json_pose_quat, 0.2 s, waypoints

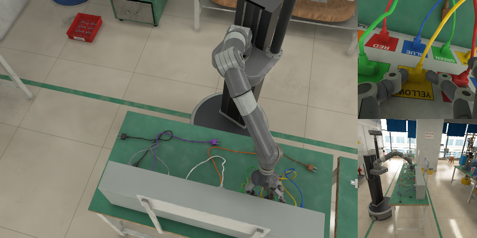R 577 516 985, 29 23 -93, -58 81 2, 29, tips 0 -28 175, 30 97 175, 0 24 177, -30 95 176. Base. Camera 1091 554 2471, -35 -35 -87, -64 77 -5
{"arm": {"position": [0.577, 0.516, 0.985], "rotation": [0.178, -0.300, 0.935, 0.068], "gripper": 0.029, "thumb": [0.000, -0.028, 0.175], "index": [0.030, 0.097, 0.175], "middle": [0.000, 0.024, 0.177], "ring": [-0.030, 0.095, 0.176]}, "base": [0.000, 0.000, 0.000]}

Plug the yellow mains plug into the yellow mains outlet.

{"arm": {"position": [0.576, 0.516, 0.986], "rotation": [0.187, -0.296, 0.934, 0.069], "gripper": 0.015, "thumb": [0.000, 0.008, 0.158], "index": [0.030, 0.095, 0.176], "middle": [0.000, -0.029, 0.145], "ring": [-0.030, 0.094, 0.176]}, "base": [0.001, 0.000, -0.001]}
